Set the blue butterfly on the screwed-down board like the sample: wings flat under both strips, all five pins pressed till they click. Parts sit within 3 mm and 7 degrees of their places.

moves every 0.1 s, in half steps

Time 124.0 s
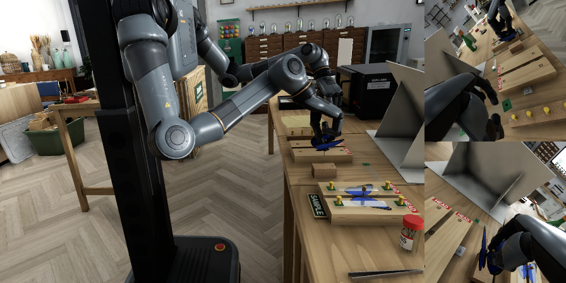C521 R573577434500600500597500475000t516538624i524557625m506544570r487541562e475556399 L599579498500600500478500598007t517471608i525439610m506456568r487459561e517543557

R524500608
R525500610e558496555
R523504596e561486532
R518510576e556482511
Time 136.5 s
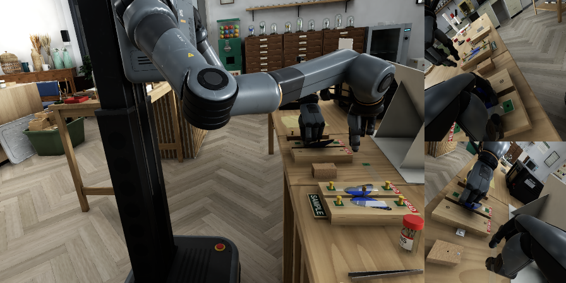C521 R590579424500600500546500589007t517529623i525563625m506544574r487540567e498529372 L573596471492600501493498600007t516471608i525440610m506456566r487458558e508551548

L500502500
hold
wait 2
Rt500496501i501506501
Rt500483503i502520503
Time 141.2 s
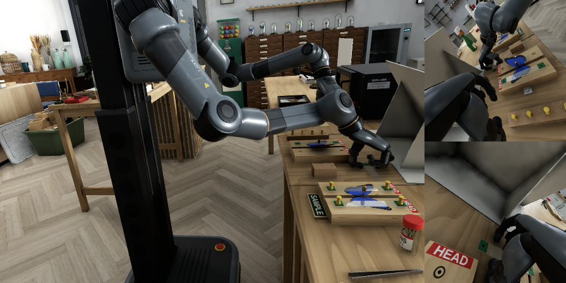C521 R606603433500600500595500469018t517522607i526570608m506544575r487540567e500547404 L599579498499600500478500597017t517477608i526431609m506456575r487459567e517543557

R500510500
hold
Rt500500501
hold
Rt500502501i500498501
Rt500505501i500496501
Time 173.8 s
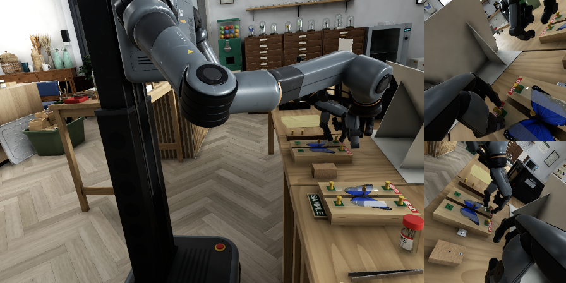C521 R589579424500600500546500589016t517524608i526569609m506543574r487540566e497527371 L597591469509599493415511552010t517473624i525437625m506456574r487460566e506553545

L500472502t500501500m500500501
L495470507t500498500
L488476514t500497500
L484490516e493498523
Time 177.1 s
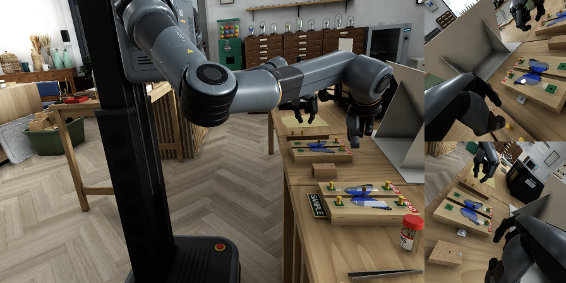C521 R589579424500600500546500589016t517524608i526569609m506543574r487540566e497527371 L579583499506600493415508552008t517471624i525437625m506456575r487460566e488549569

L486532528
L495532509
L500522500
hold
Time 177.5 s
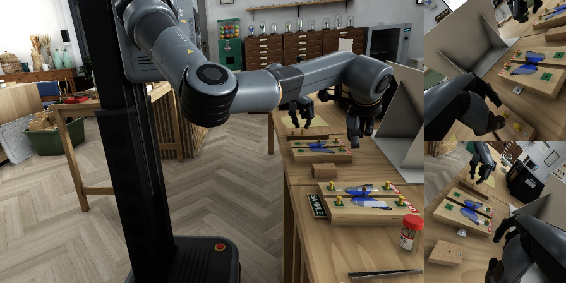C521 R589579424500600500546500589016t517524608i526569609m506543574r487540566e497527371 L578588502506600494415508552008t517471624i525437625m506456575r487460566e484549571

hold
hold
L502506500
L502512500
L502516500
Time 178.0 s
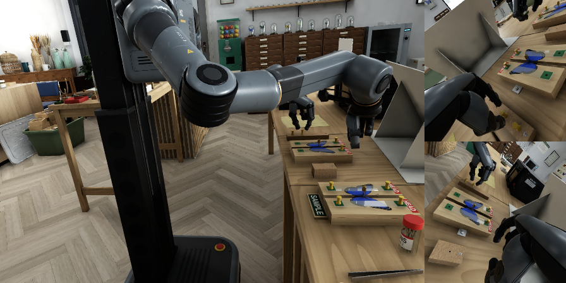C521 R589579424500600500546500589016t517524608i526569609m506543574r487540566e497527371 L579590501505600494415508552008t517471624i525437625m506456575r487460566e484549570

L502518500
L502518502
L500516502
hold
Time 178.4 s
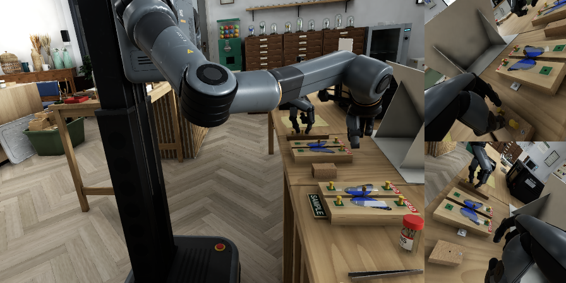C521 R589579424500600500546500589016t517524608i526569609m506543574r487540566e497527371 L579593502506600494415508552008t517471624i525437625m506456575r487460566e484550570

hold
L500502500t500499499
hold
Lt500495500i499503500
Li499505500
Lt500495500i499506500
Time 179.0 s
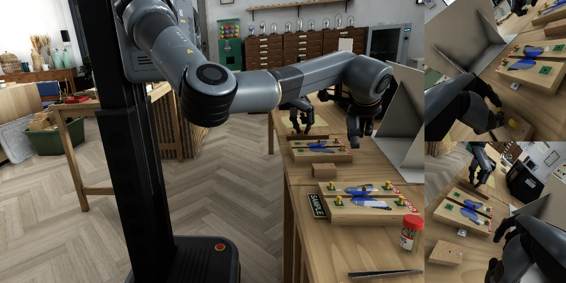C521 R589579424500600500546500589016t517524608i526569609m506543574r487540566e497527371 L579593502505600494415508552003t517467624i525440625m506456575r487460566e484550570

Lt500494500i499506500
Lt500494500i499506500
Lt500495500i499507500
Lt501497499i500504499
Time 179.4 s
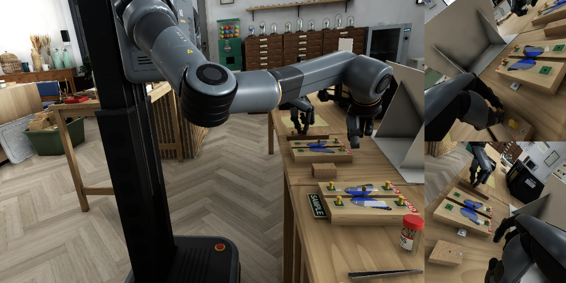C521 R589579424500600500546500589016t517524608i526569609m506543574r487540566e497527371 L579593502505600494415508552000t516464625i524445626m506456575r487460566e484550570

Lt501495498i500505497m500500498r500500498
Lm500500497r500500497
Li500504498m500500497
Lm500500497r500499498
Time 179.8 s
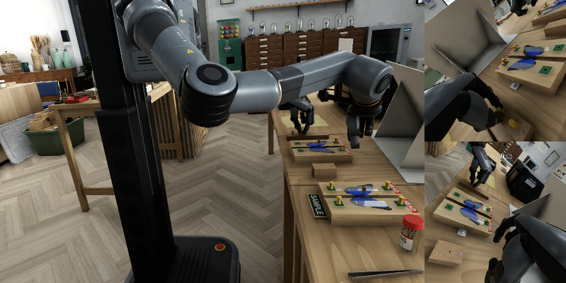C521 R589579424500600500546500589016t517524608i526569609m506543574r487540566e497527371 L579594502505600494415508552000t516463624i524445625m506456572r487460563e484550570

hold
hold
L500490500
L500478500
L500466500m500500499r500500499
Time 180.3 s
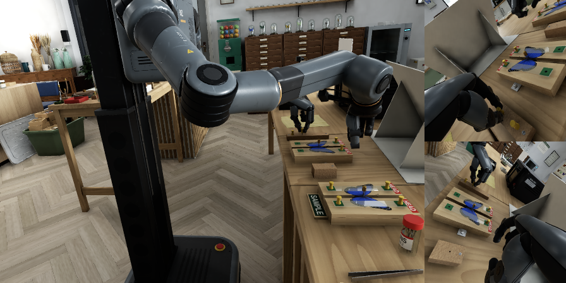C521 R589579424500600500546500589016t517524608i526569609m506543574r487540566e497527371 L579591502506600494415508552000t516463624i524445625m506456570r487459563e484549570

L497460496
L493462481500498500500
L487468461500494502500
L477482432500488502500
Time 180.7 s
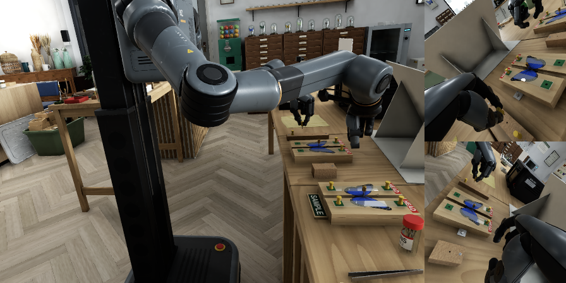C521 R589579424500600500546500589016t517524608i526569609m506543574r487540566e497527371 L578584498505600494414508550000t516463624i524445625m506456569r487459562e486550569

L472494411500484502500
L469500399500482502500
L467502400500482502500
L467500400500482502500
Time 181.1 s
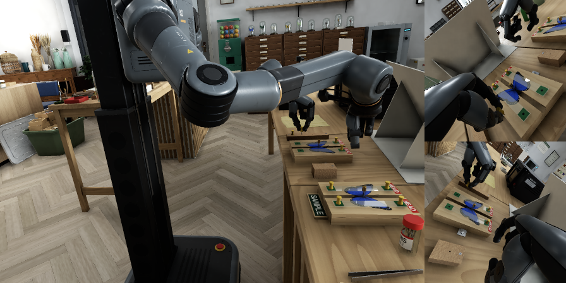C521 R589579424500600500546500589016t517524608i526569609m506543574r487540566e497527371 L571583477504600495408506539000t516463624i524445625m506456569r487459562e486557553

L467500401498482502500
L471504415498486502500e512510440
L477508434500490500500e528500470
L489516463500494500500e521498491
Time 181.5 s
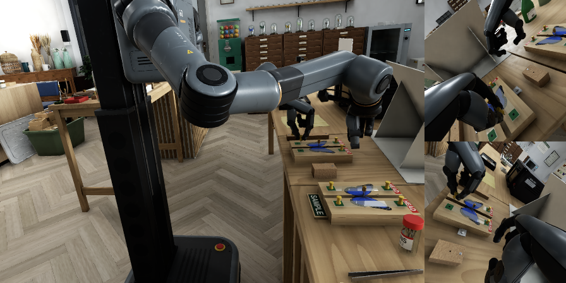C521 R589579424500600500546500589016t517524608i526569609m506543574r487540566e497527371 L565584459504600495404505529000t516463624i524445625m506456569r487459562e489559540

L496520488e506498499
L500518500
L500510500
L500504500
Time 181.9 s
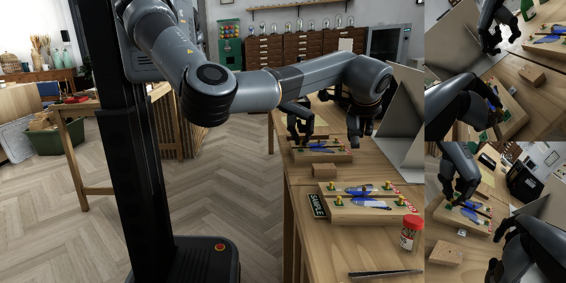C521 R589579424500600500546500589016t517524608i526569609m506543574r487540566e497527371 L565587458504600495404505528000t516463624i524445625m506456569r487459562e490559540

hold
hold
hold
L498502502
hold
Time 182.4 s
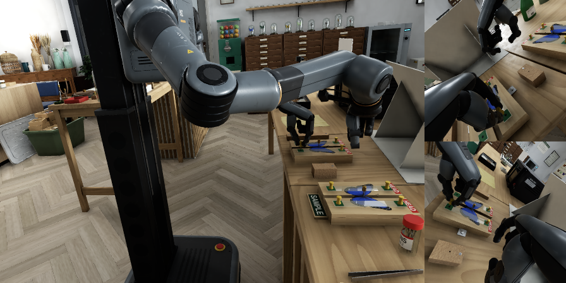C521 R589579424500600500546500589016t517524608i526569609m506543574r487540566e497527371 L564588458504600495404505528000t516463624i524445625m506456569r487459562e490559540

L498504500
hold
hold
hold
L500502500
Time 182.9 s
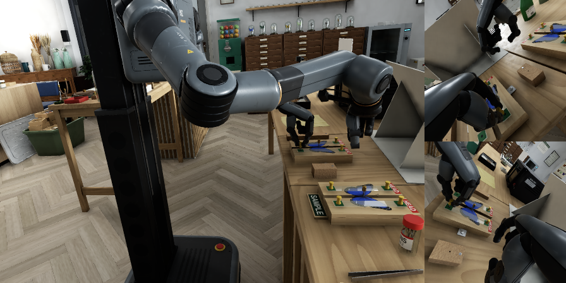C521 R589579424500600500546500589016t517524608i526569609m506543574r487540566e497527371 L564588458504600495404505528000t516463624i524445625m506456569r487459562e490559540

L500504500
L500506500
L500506500
L500508500
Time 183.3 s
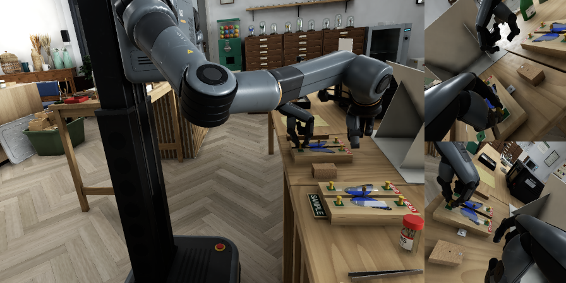C521 R589579424500600500546500589016t517524608i526569609m506543574r487540566e497527371 L564589458504600495404505528000t516462623i524445625m506456569r487459562e489559540

L500510500
L498510500
L498508500
L500508502
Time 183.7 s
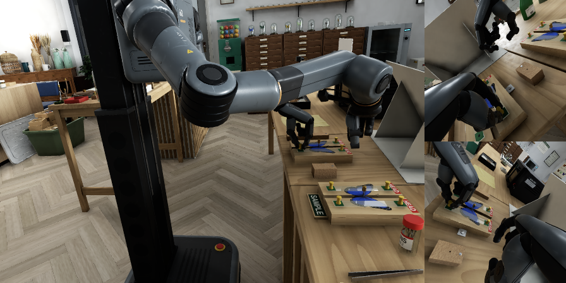C521 R589579424500600500546500589016t517524608i526569609m506543574r487540566e497527371 L564590458504600494404505528000t516462623i524445625m506456569r487459562e489559540

L500506502
hold
hold
hold
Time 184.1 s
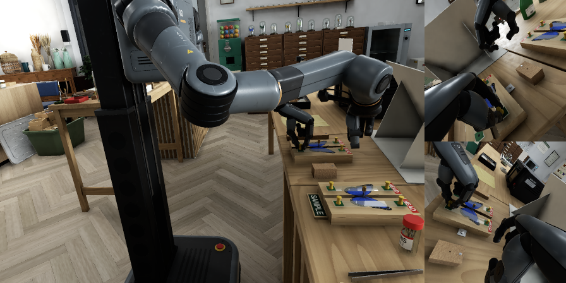C521 R589579424500600500546500589016t517524608i526569609m506543574r487540566e497527371 L564590458504600495404505528000t516462623i524445625m506456569r487459562e489559541

L500504502
hold
L502502502t502498499i500503499
Lt501499500i500501500
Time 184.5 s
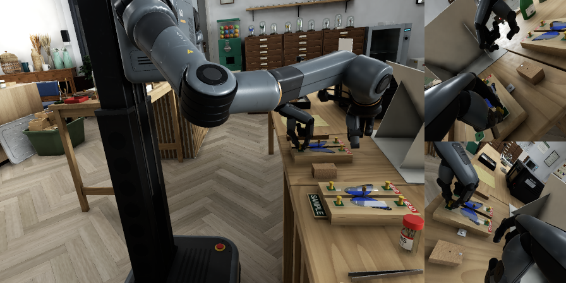C521 R589579424500600500546500589016t517524608i526569609m506543574r487540566e497527371 L565590458504600495404505528000t516463623i524445625m506456569r487459562e489559541

Lt500501500i500499500
L500502502i500499500
Lt500502500i500498500
Lt500503500i500497500
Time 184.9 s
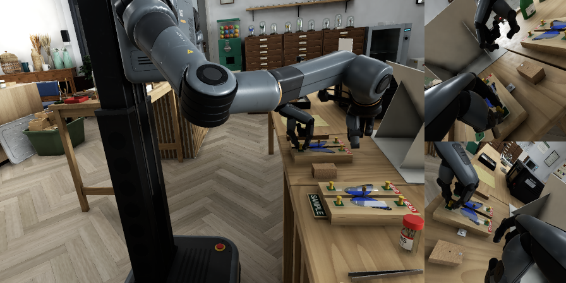C521 R589579424500600500546500589016t517524608i526569609m506543574r487540566e497527371 L565591458504600495404505528000t516464623i524443625m506456569r487459562e489559541

Lt500506500i501494500m500500501r500500501
Lt500506500m500500503r500501503
Lm500500504r500501504
Li500498500m500500504
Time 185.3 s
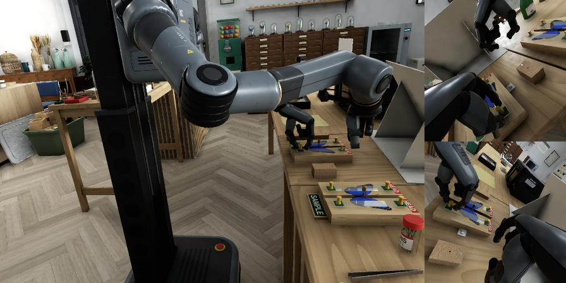C521 R589579424500600500546500589016t517524608i526569609m506543574r487540566e497527371 L565591458504600495404505528007t516470623i525438625m506456573r487460565e489559541

L500498500t501501500r500500502
L500490500
L500480500
L498472500
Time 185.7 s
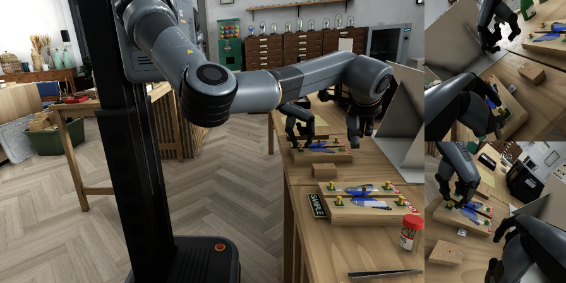C521 R589579424500600500546500589016t517524608i526569609m506543574r487540566e497527371 L565588458504600495404505528008t517471623i525437625m506456574r487460566e489559541

L496468501
L486476504
L479490509
L479502511
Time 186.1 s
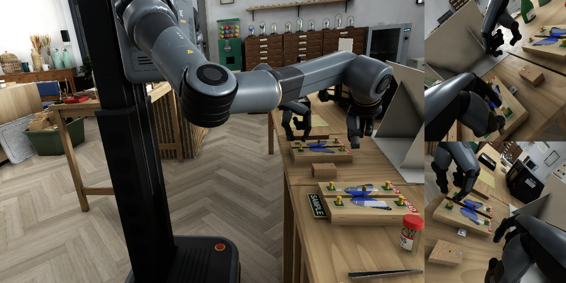C521 R589579424500600500546500589016t517524608i526569609m506543574r487540566e497527371 L562584459504600495404505528008t517471623i525437625m506456574r487460566e488559541

L485506506
hold
hold
hold
L500500502
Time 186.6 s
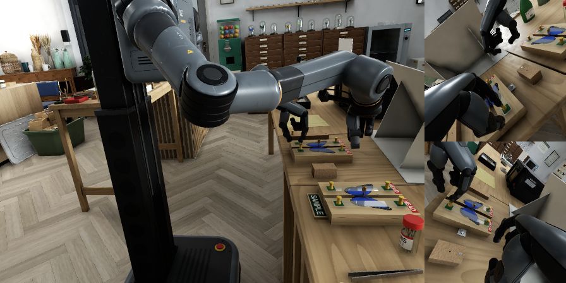C521 R589579424500600500546500589016t517524608i526569609m506543574r487540566e497527371 L560585460504600495404505528008t517471623i525437625m506456574r487460566e487559542

hold
L500500502
L500500502
hold
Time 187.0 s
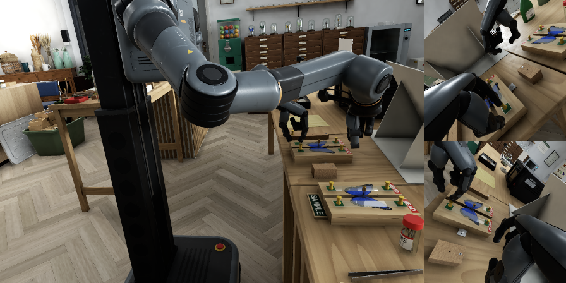C521 R589579424500600500546500589016t517524608i526569609m506543574r487540566e497527371 L560585460504600495404505528008t517471623i525437625m506456574r487460566e486559542

hold
hold
L500504500
L500506498
L500508498
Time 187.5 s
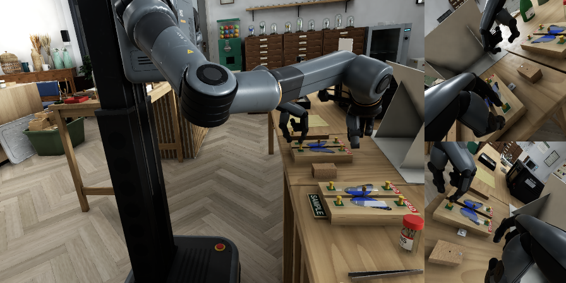C521 R589579424500600500546500589016t517524608i526569609m506543574r487540566e497527371 L560586460504600495404505528008t517471623i525437625m506456574r487460566e486559542

L500508498
L498510498
L496514501
L496518501
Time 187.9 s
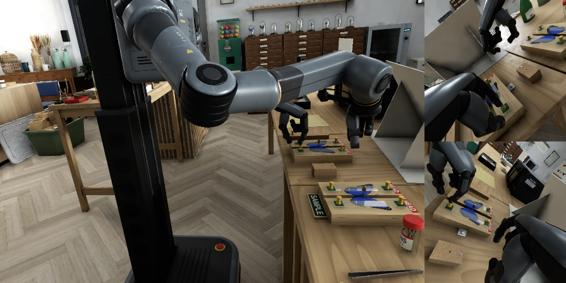C521 R589579424500600500546500589016t517524608i526569609m506543574r487540566e497527371 L560586460505600494404506528007t517471623i525439624m506456574r487460566e486559542

L496520503
L498520502
L498522500i501495502
Li501493502
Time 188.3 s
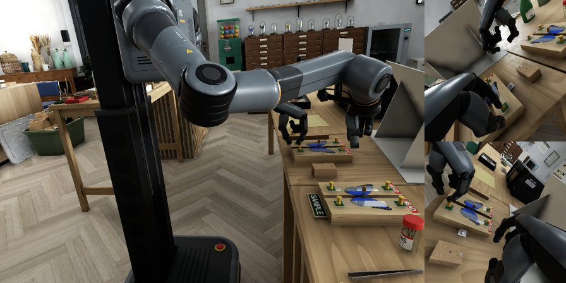C521 R589579424500600500546500589016t517524608i526569609m506543574r487540566e497527371 L560587460505600494404507528005t517471623i525442623m506456574r487460566e485559543

Li501492503
Li501491503
Li501490503
Li501489503
Li501488503
hold
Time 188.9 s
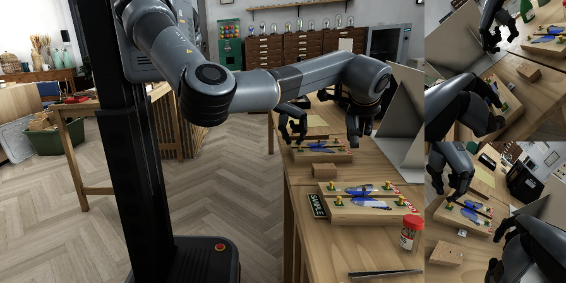C521 R589579424500600500546500589016t517524608i526569609m506543574r487540566e497527371 L560587460505600494404507528006t517471623i525441624m506456574r487460566e485559543

Li501487503
L500524502i501487503
Li501492502
L500520502
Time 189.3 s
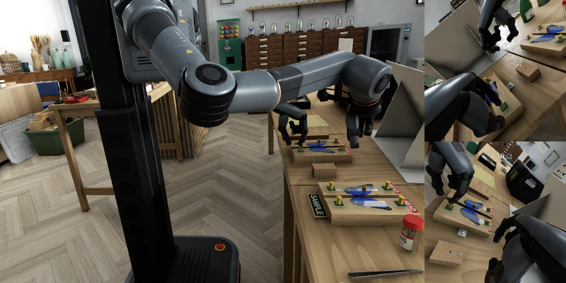C521 R589579424500600500546500589016t517524608i526569609m506543574r487540566e497527371 L560587460505600494404507528009t517471623i525435625m506456574r487460566e485559543

hold
Li501493502
hold
L500522500
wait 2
Li501493501
L500514500
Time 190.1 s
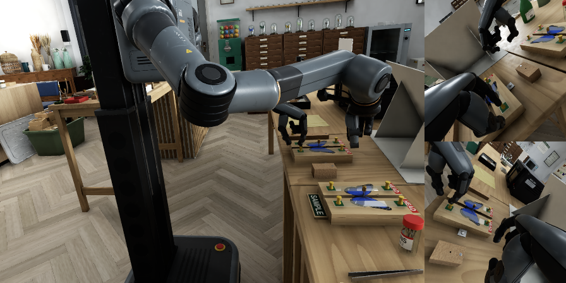C521 R589579424500600500546500589016t517524608i526569609m506543574r487540566e497527371 L560587460506600493404507528008t517471623i525436625m506456574r487460566e485559543

L500498502
L501480508e511498505
L507464519502504502500i500499500
L510466547500508500500i500505499
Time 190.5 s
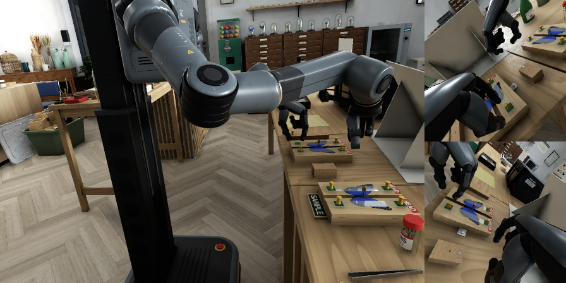C521 R589579424500600500546500589016t517524608i526569609m506543574r487540566e497527371 L561582463504600495405505530011t517471623i526431626m506456574r487460566e487559544

L516484579500514500500i500506498
L521496598502518498500i500505499
L524500604502518498500
L526500605500518498500
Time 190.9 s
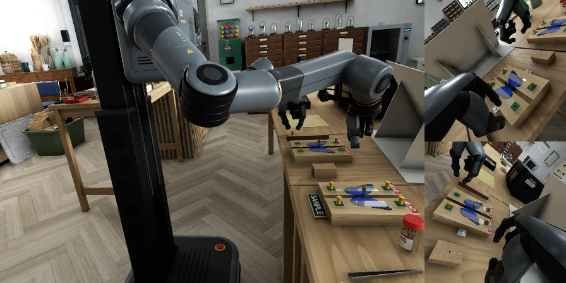C521 R589579424500600500546500589016t517524608i526569609m506543574r487540566e497527371 L565582484504600495409506541008t517471623i525436625m506456574r487460566e484555560

L524500606500520498500
L520506592502518498500
L518518572502512498500e492458560
L512528547500508500500e493474535
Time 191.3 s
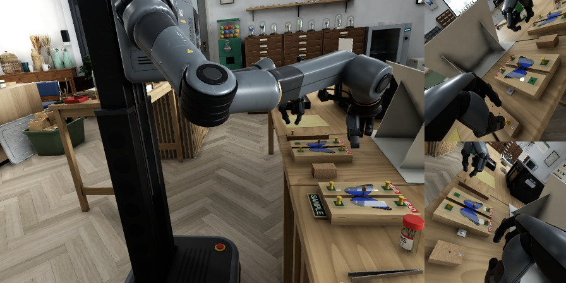C521 R589579424500600500546500589016t517524608i526569609m506543574r487540566e497527371 L569584502506600494415508551008t517471623i525437625m506456574r487460566e481545577

L505534520e491492511
L501528504
hold
hold
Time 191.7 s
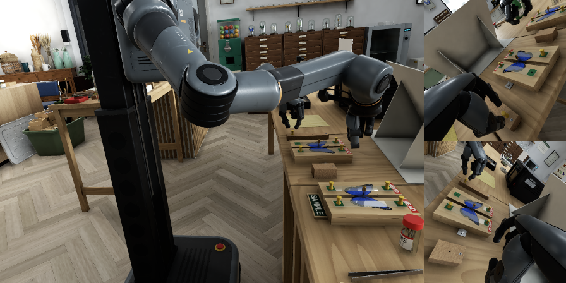C521 R589579424500600500546500589016t517524608i526569609m506543574r487540566e497527371 L570588503505600494415507552008t517471623i525437625m506456574r487460566e480544578

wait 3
L500502498
hold
L500500498
hold
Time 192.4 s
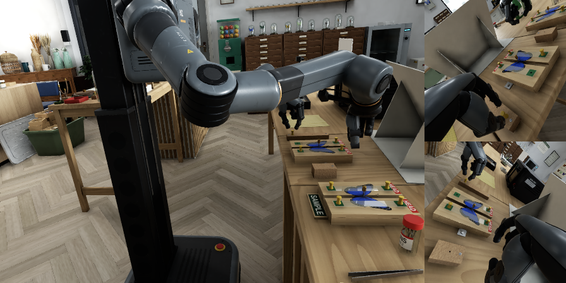C521 R589579424500600500546500589016t517524608i526569609m506543574r487540566e497527371 L570588503505600494415507552008t517471623i525437625m506456574r487460566e480544578

hold
L502508500
L502518500
L502524500
L500522500
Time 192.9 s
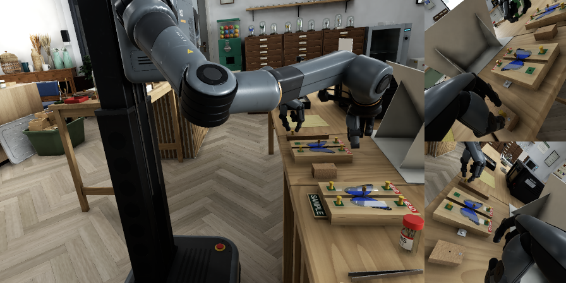C521 R589579424500600500546500589016t517524608i526569609m506543574r487540566e497527371 L570592503505600494415507552008t517471623i525437625m506456574r487460566e480545577

L500514500
hold
hold
Lt500498500i500503500
Lt500496500i500505500
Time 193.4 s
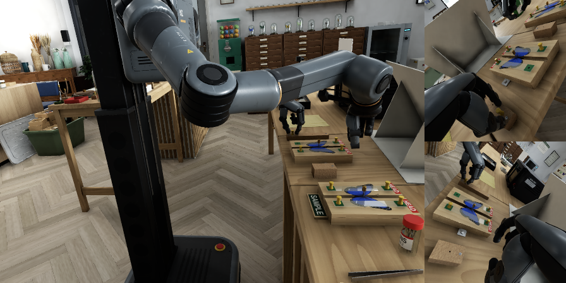C521 R589579424500600500546500589016t517524608i526569609m506543574r487540566e497527371 L570593503505600494415507552007t517471623i525437625m506456574r487460566e479545576

Li500505500
Lt500496500i500506500
Lt500496500i500506500
Lt500496500i500506500
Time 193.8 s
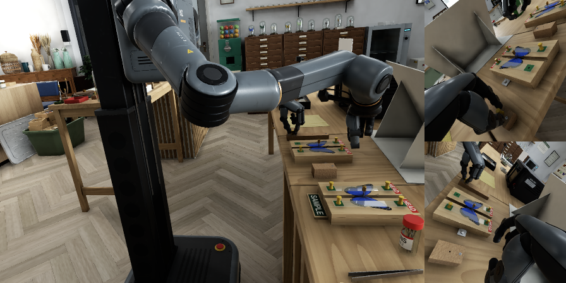C521 R589579424500600500546500589016t517524608i526569609m506543574r487540566e497527371 L570593503505600494415507552000t517466624i524444625m506456574r487460566e479545576

Lt500499500i500503499
Lt501497499i500505498m500500499r500500499
Lm500500497r500500497
Lt501494499i500505499
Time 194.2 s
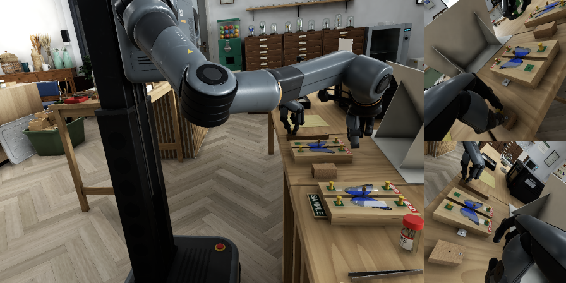C521 R589579424500600500546500589016t517524608i526569609m506543574r487540566e497527371 L570593503505600494415507552000t517465624i524446625m506456573r487460565e479545576

Lm500500497r500500497
hold
hold
L500490500
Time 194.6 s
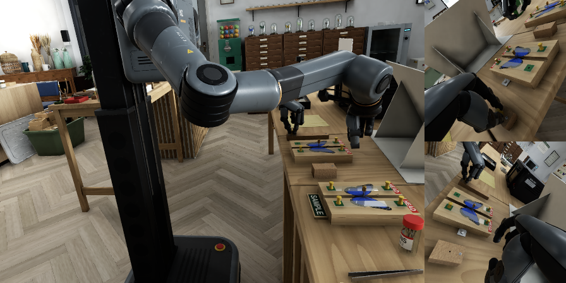C521 R589579424500600500546500589016t517524608i526569609m506543574r487540566e497527371 L570593503505600494415507552000t517465624i524446626m506456570r487460562e479545576

L500480500
L500470500m500500499r500499499
L500464498
L498462486500496500500
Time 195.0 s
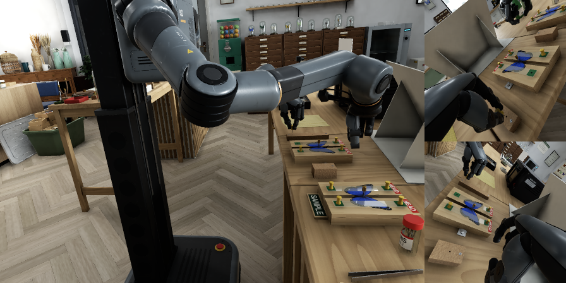C521 R589579424500600500546500589016t517524608i526569609m506543574r487540566e497527371 L570587502505600494415508552000t517465624i524446626m506456570r487459561e480544578

L496466470502492500500
L492480441504484499500
L491494416504478499500
L489502403504474499500
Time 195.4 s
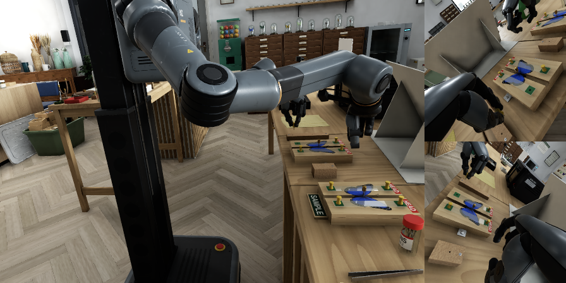C521 R589579424500600500546500589016t517524608i526569609m506543574r487540566e497527371 L569583491506600497410507543000t517465624i524446626m506456569r487459561e483551567

L489502403504474499500
L490506421502480500500
L492510442502486500500
L496516470
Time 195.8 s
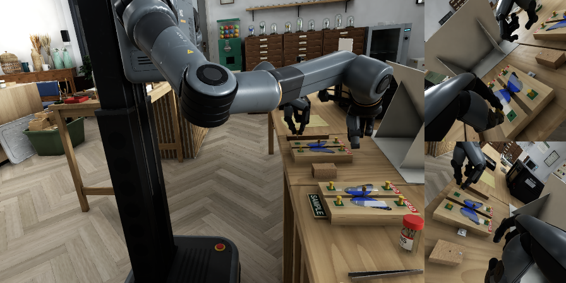C521 R589579424500600500546500589016t517524608i526569609m506543574r487540566e497527371 L567584474506600500404506529000t517465624i524446626m506456569r487459561e486558550

L499520490500498500500
L500516500
L500508500
L500504500
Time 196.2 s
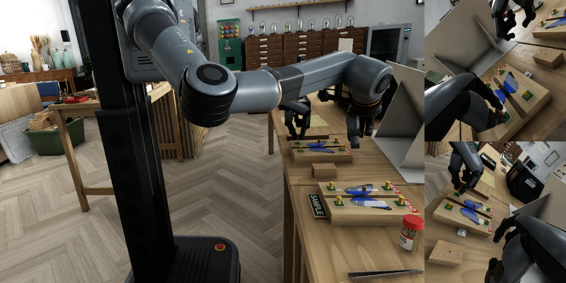C521 R589579424500600500546500589016t517524608i526569609m506543574r487540566e497527371 L567587472506600500404506528000t517465624i524446626m506456569r487459561e486558549

hold
hold
hold
L498502502
hold
